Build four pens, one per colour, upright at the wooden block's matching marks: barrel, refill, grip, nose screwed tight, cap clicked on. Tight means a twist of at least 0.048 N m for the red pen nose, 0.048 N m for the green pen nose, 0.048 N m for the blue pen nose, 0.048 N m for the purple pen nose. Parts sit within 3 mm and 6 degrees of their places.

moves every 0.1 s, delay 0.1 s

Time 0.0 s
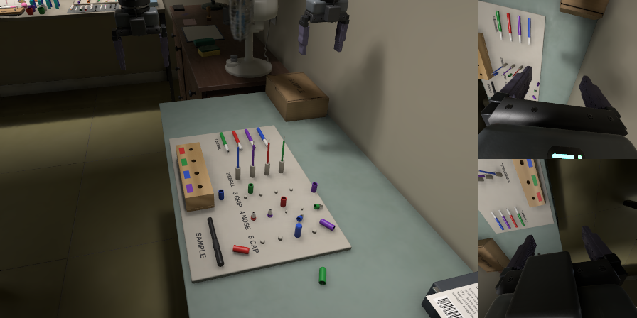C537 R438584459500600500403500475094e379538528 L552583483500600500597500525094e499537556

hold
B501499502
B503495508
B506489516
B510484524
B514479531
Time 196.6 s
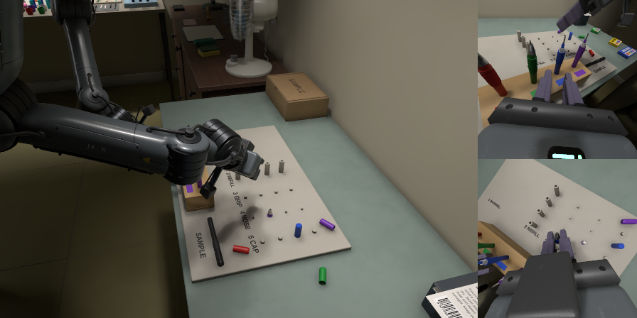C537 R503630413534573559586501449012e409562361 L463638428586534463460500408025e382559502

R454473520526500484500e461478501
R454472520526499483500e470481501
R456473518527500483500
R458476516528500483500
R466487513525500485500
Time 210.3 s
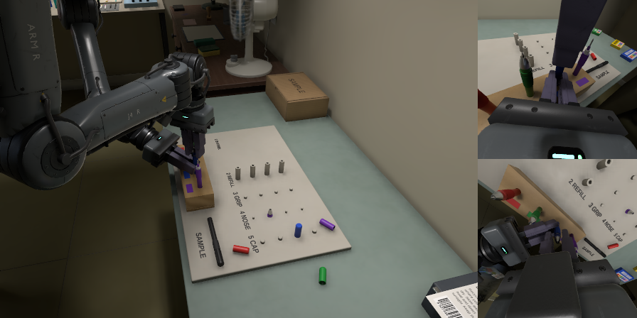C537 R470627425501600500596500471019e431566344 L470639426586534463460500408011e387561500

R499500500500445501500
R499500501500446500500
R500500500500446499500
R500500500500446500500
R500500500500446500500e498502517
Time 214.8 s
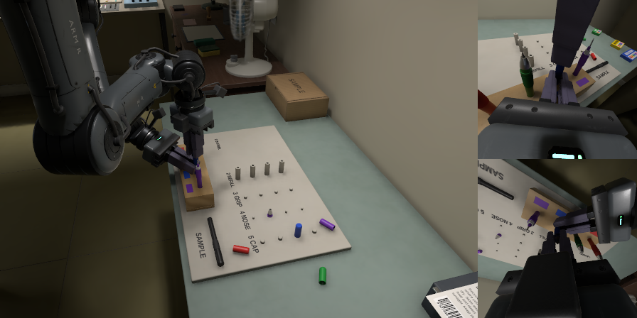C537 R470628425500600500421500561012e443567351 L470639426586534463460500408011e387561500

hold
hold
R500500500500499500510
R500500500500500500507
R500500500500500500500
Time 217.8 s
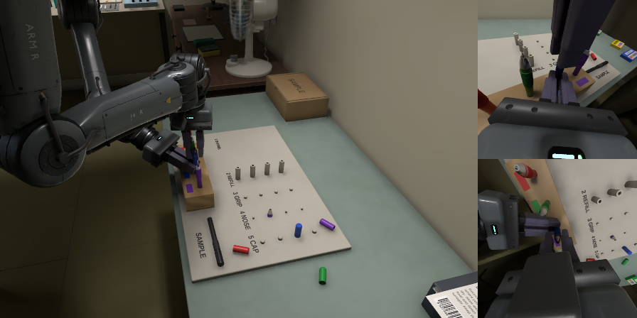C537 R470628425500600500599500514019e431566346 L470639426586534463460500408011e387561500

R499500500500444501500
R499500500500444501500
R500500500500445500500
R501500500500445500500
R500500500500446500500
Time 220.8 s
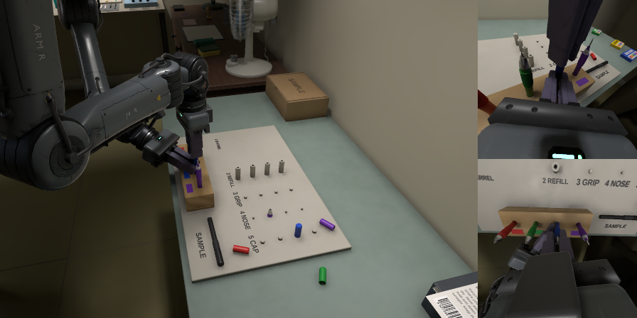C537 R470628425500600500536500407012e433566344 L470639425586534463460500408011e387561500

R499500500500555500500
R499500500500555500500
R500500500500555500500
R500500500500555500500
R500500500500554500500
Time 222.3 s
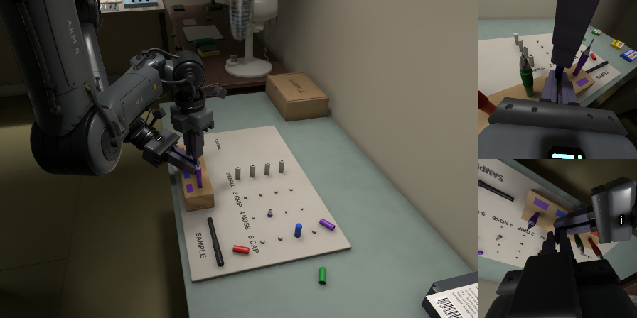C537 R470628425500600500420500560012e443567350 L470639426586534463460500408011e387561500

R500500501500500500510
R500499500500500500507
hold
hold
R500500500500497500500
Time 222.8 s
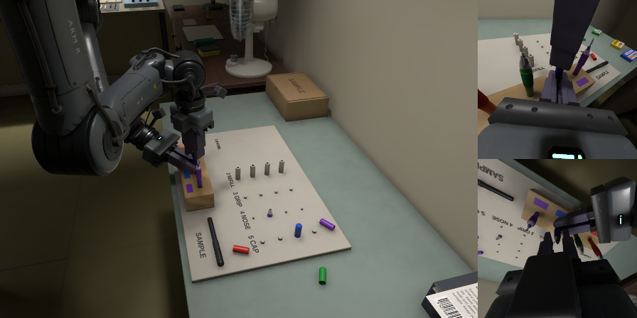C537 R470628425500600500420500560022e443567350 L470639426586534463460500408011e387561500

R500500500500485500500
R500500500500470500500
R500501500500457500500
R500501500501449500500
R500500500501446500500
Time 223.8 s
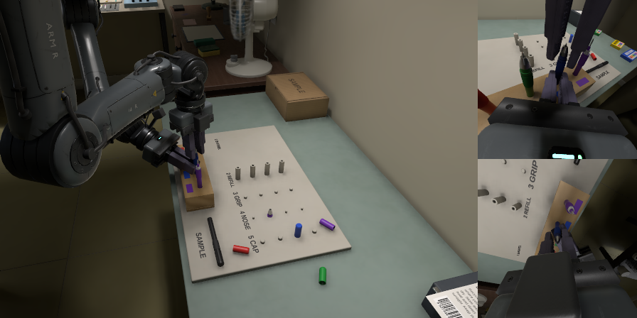C537 R470628425500600500441500419019e437566344 L470639426586534463460500408011e387561500

R499500500500446500500
R500500500500446500500
R501500500500446500500
R500500500500445500500
R500500500500445500500
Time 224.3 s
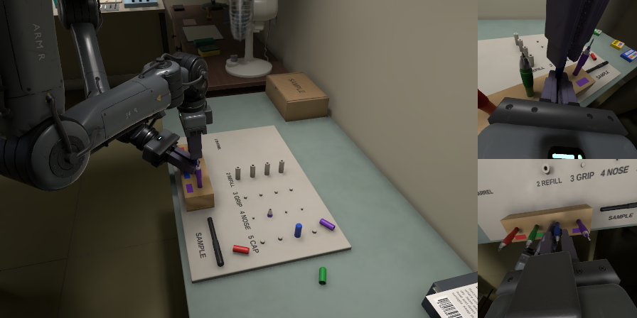C537 R470628425500600500541500409019e433566343 L470639426586534463460500408011e387561500

R500500500500446500500
R500500501500446500500
R500500501500446500500
R500500500500446500500
R499500500500446500500
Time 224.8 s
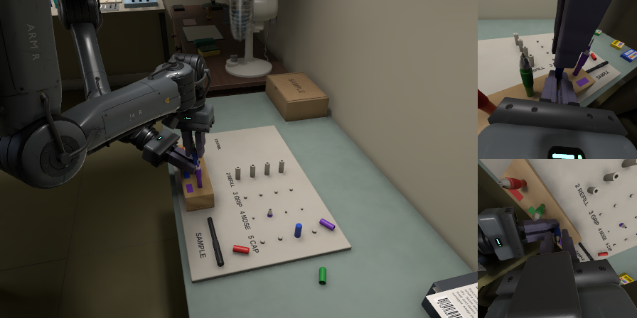C537 R470628425501600500600500490019e431566345 L470639426586534463460500408011e387561500

R499500500500445500500
R500500499500445500500
R500500500499446500500
R500500500499446500500
R500500500500446500500
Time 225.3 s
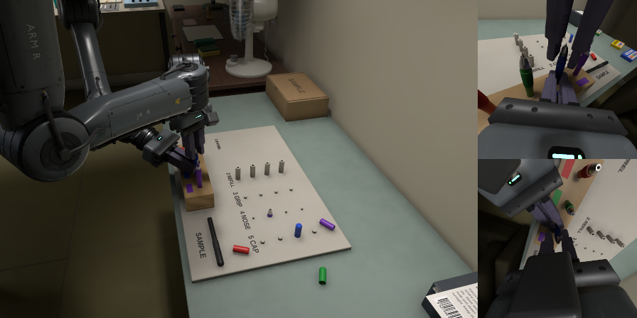C537 R470628425501600500558500582019e430567350 L470639426586534463460500408011e387561500

R500500500500447501500
R500500500500454500500
R499500501500464500488
R500500500500479500500
hold
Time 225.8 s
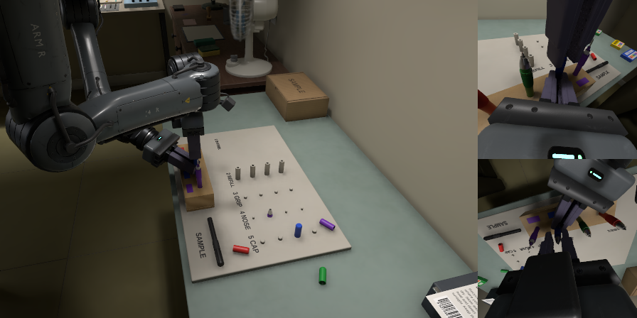C537 R470628425500600500477500597019e431567356 L470639426586534463460500408011e387561500

hold
hold
hold
R500500500500503500500
R500500500500516500500
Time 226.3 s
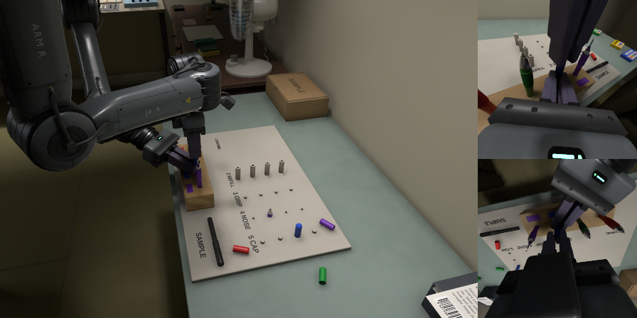C537 R470628425500600500475500597012e431567357 L470639426586534463460500408011e387561500

R500500500500530500504
R500500500500543500500
R500500500500552500500
R500500500500554500500
R500500500500555500500
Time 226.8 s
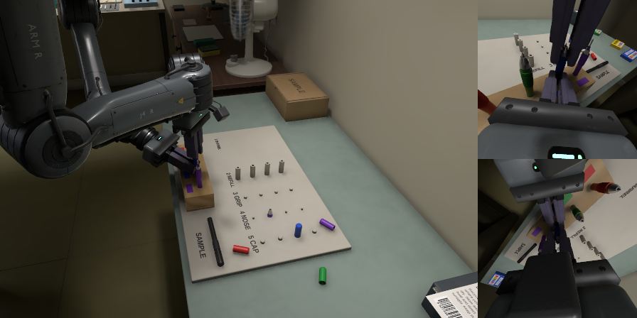C537 R470628425500600500547500588012e431567352 L470639426586534463460500408011e387561500

R500500500500555500500
R500500500500555500500
R500500500500555500500
R500500500500555500500
R500500500500555500500
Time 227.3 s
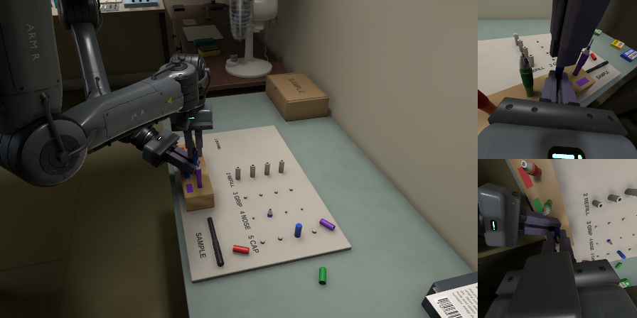C537 R470628425500600500600500501012e431566346 L470639426586534463460500408011e387561500

R500500500500555500500
R500500500501554500500
R500500500501554500500
R500500500500555500500
R500500500500555500500
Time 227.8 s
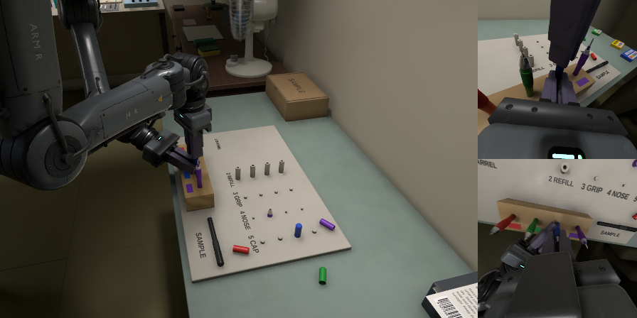C537 R470628425500600500550500414012e432566344 L470639426586534463460500408011e387561499

R500500500500555500500
R500500500500555500500
R500500500500555500500
R500500500500555500500
R500500500500555500500
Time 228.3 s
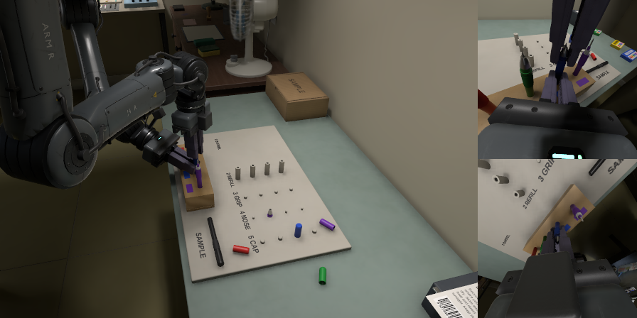C537 R470628425500600500448500414012e435566344 L470639426586534463460500408011e387561500

R500500500500555500500
R500500500500555500500
R500500500500555500500
R500500500500555500500
R500500500500554500500
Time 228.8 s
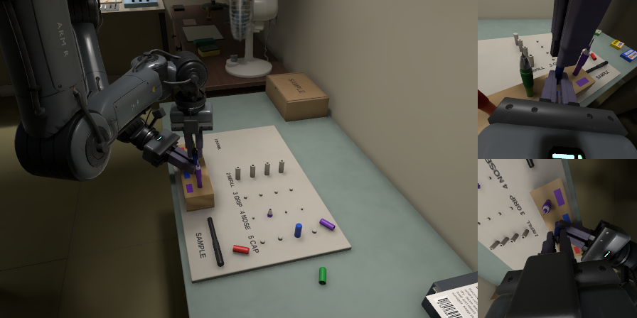C537 R470628425499600500400499503013e439567348 L470639426586534462460500408011e387561500

R500500500500547500500
R500500500499537500500e508501503
R500500500499521500500
hold
hold
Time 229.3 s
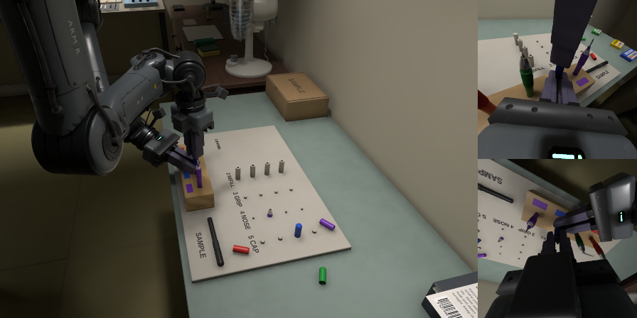C537 R470628425500600500423500564012e443567351 L470639426586534462460500408011e387561500

R500500500500501500511 L500501500500500500514
hold
hold
hold
hold
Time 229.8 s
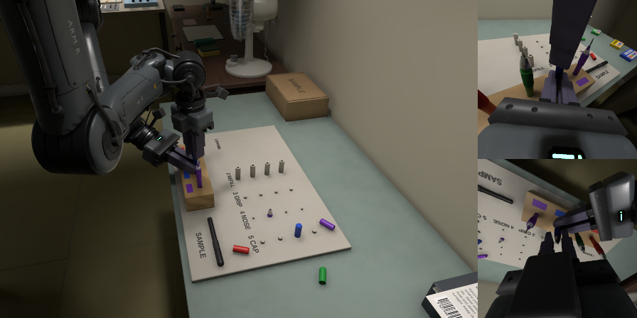C537 R470628425500600500424500565024e443567351 L470639426586534462460500408019e387561500

hold
R500499500500499500500 L500499500
R500496500500495500500 L497498501
R500492500500489500500 L493496503
R500483500500477499500 L485491507
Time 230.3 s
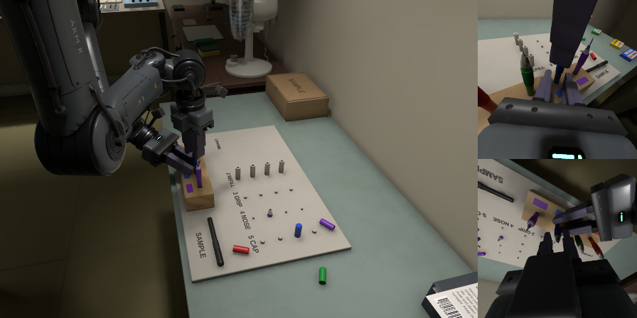C537 R470627425500600500420500560023e444567350 L469639426586534462460500408025e387561500

R501475499500465500500 L477487510
R510476494500459500500 L472486510
R520485489500458500505 L474487505
R533504482500462501500 L495499486
R543522477500468501500 L518511468e516516471
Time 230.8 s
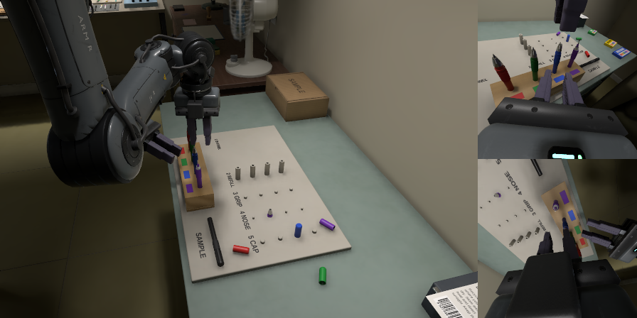C537 R477617422500600500400500495023e452565343 L457633429586534462460500408025e379556507

R547529471500471500500 L525513465e524518469
R548530471500473499500 L519511473e523514476
R546530473500473499500 L509508485e516508486
R547529473500472499500 L504503493e510504494
R544529474500470499500 L502501498
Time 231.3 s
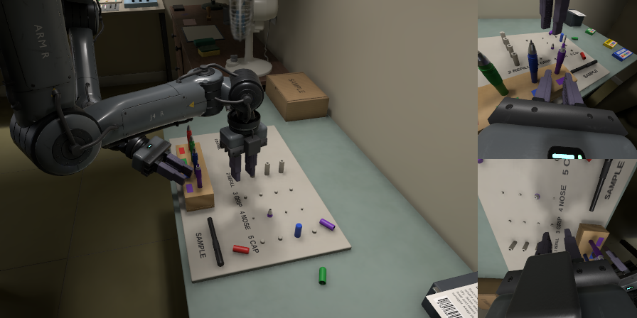C537 R503633407500600500418500443028e433568354 L466638415586534462460500408025e389563494

R539530478500470500500
R524528487500477500500
R511523495500485499500
R502516499500492499500
R501507500
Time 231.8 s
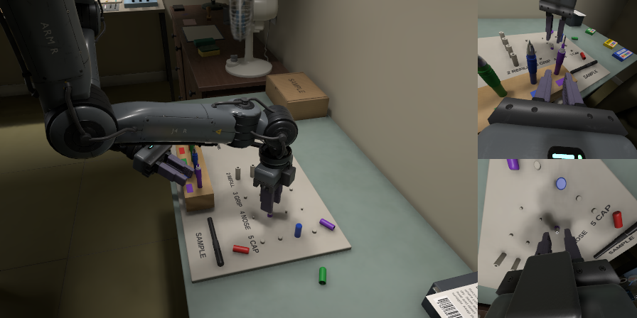C537 R517647399499600500449499414028e437568365 L467638415586534462460500408025e390564494

R501502500
hold
hold
hold
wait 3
R500503500
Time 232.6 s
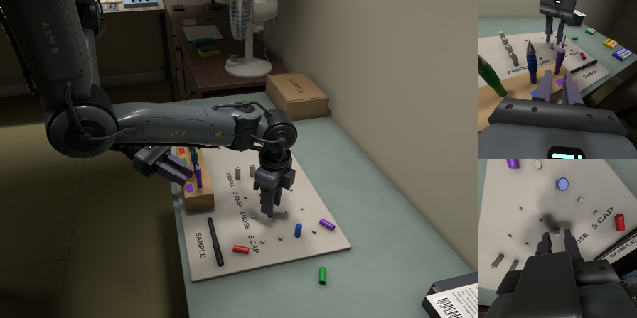C537 R517648399500600500449500414028e438568365 L467638415586534462460500408025e390564494

R500507501
R500511501
R500514500
R500512500
R500507500500500500479
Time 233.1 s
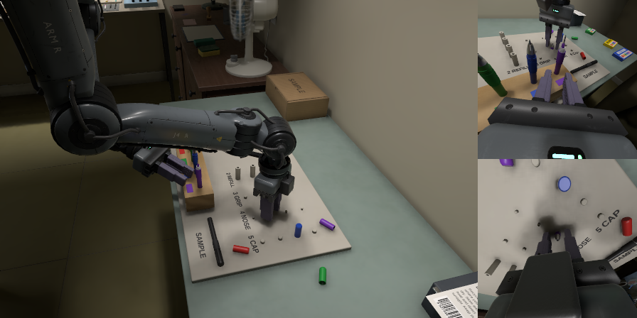C537 R517654399500600500449500414028e439568367 L467638415586534462460500408025e390564494

hold
hold
hold
hold
hold
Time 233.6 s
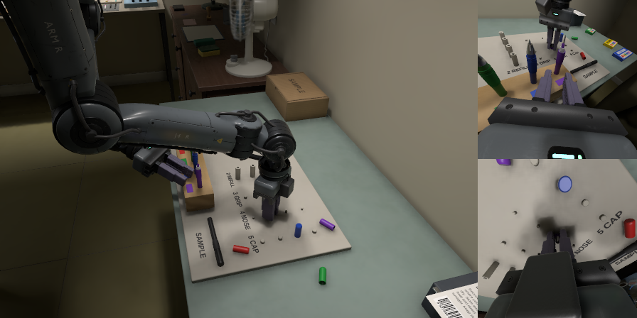C537 R517655399500600500449500414012e439568368 L467638415586534462460500408025e390564494

hold
R500496500
R499489501500498500504
R496477501500492500500
R490468503500484500500
R477467506500473500500
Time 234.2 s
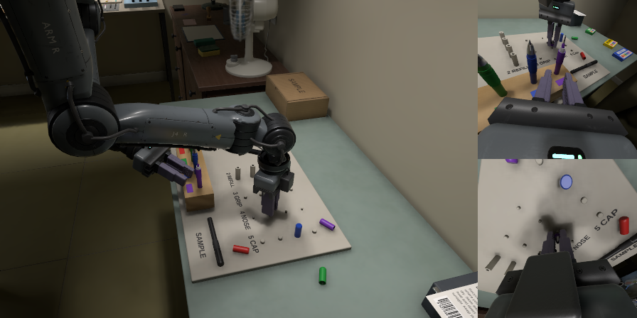C537 R516649400500600500454500411012e437568365 L467638415586534462460500408025e390564494

R466469510500464500500
R459471511500461501500
R458471512500461501500
R458470513500462500500
R457469513500462500500
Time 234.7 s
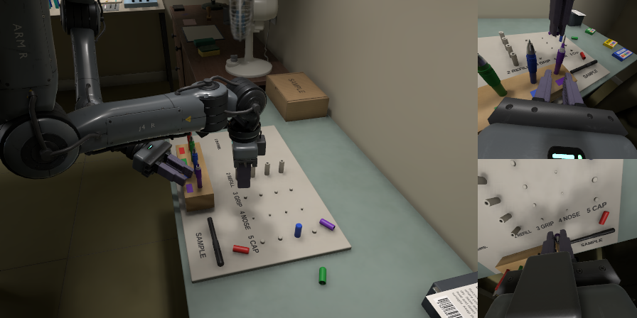C537 R498631405501600500516500401012e427566350 L467638415586534462460500408025e390564494

R458469512499462501500
R461471511499463501500
R469482510500465501500
R476495508500469501500
R487507504500481500500
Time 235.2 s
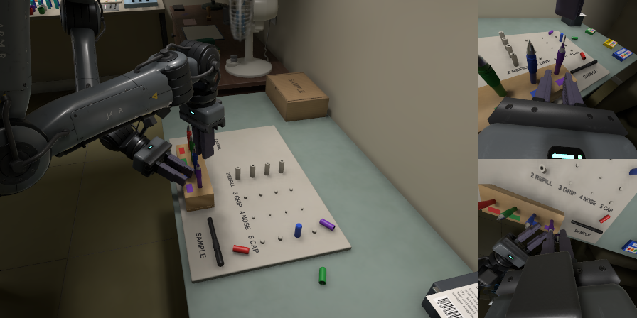C537 R477616411501600500576499435012e422563339 L467638415586534462460500408025e390563494

R496512501
R500510500
R500505500
R500502500500500500500
hold
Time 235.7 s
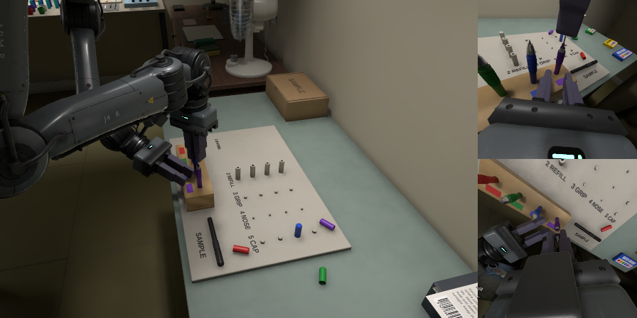C537 R473620412501600500586499449012e423563337 L467638415586534462460500408025e390564494

hold
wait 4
R500503500 L502500499
R501507500 L504500498
R501510500 L509501496
R500510501 L512502495
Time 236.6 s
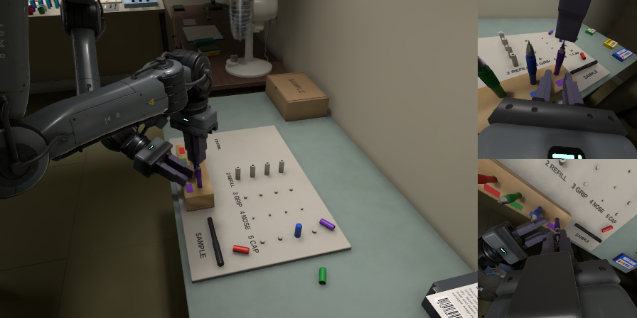C537 R473622412501600499586499449012e423563337 L467639414586534462460500408025e391564493

R500508500 L513501495
R500506500 L511501496
R500505501 L507501497
R500504500
R500503500 L501500500
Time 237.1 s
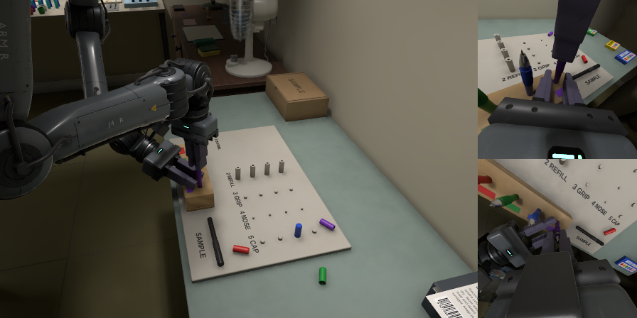C537 R473626412501600500586499449012e424563337 L473639412586534462460500408025e394565491

R500503500 L501500500
R500502500
R500502500
hold
L500500500500500500475
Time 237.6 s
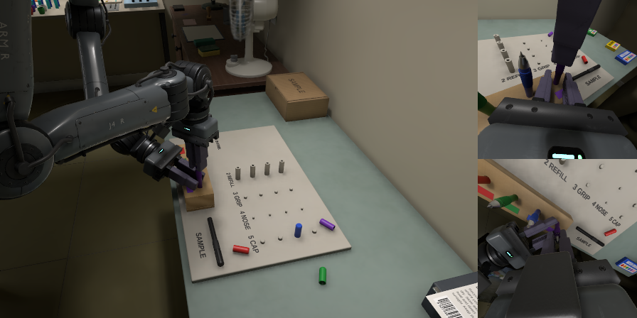C537 R473627412501600500586499449012e424563337 L474639412586534462460500408025e394565491

hold
hold
hold
hold
hold
